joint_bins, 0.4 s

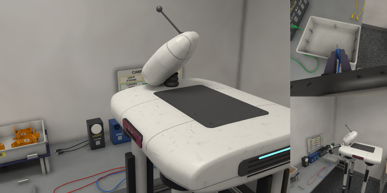R joints 86 112 -76 137 85 -109 113, 565 -203 224, 11 -63 -77, -91 -37 18, 11. Torso joints 604. Base. Camera -586 420 838, 87 -37 -32, -40 -92 -3

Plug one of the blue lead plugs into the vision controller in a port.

155 113 137 103 86 170 27 0 128 128 128 128
